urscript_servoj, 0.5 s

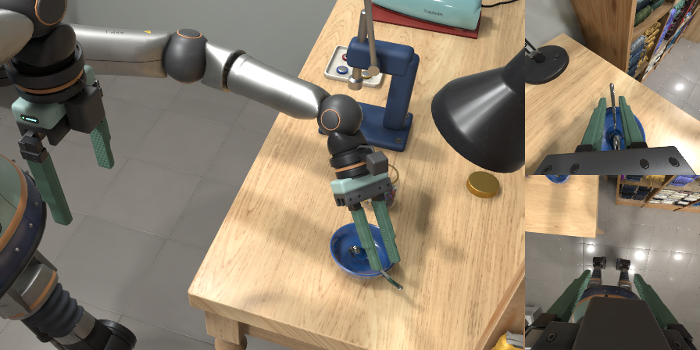R joints 132 10 -93 84 -49 98 -103, 347 8 325, 0 0 -100, 0 -100 0, 80. L joints 74 36 -71 54 99 -52 144, 686 215 74, 50 -49 -71, -70 -72 0, 22. Torso joints 337. Camera 680 -347 792, -23 66 -71, 94 33 0
servoj([2.3064, 0.1685, -1.6172, 1.4728, -0.8544, 1.7124, -1.8024]) # right
rq_move(0) # right
servoj([1.2966, 0.6262, -1.2455, 0.9505, 1.7295, -0.8989, 2.5071]) # left
rq_move(184) # left
set_torso([0.337])

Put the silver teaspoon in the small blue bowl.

servoj([1.3201, 0.9195, -1.1974, 1.2931, 1.7442, -0.9949, 2.6166]) # left
